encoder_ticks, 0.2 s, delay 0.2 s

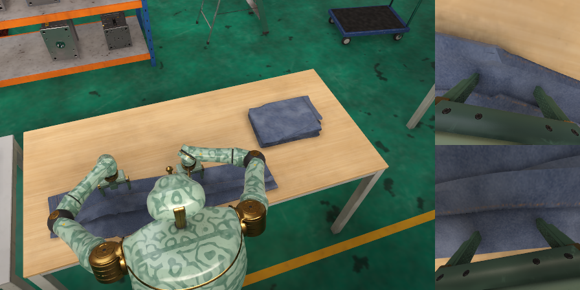R joints 82 31 -87 96 -139 104 -146, 496 -130 22, 1 -1 -100, 1 100 0, 108. L joints 76 36 -75 86 106 -109 83, 545 212 22, 0 1 -100, 1 -100 -1, 108. Torso joints 285. Base. Camera -382 64 1437, 58 -22 -79, -32 -95 2
2980,2402,1060,3145,468,3227,382,108,2911,2460,1199,3028,3251,806,2992,108,285,0,0,2048

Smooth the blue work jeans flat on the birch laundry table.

2971,2426,1053,3215,455,3231,427,108,2900,2504,1185,3127,3254,807,3050,108,285,0,0,2048
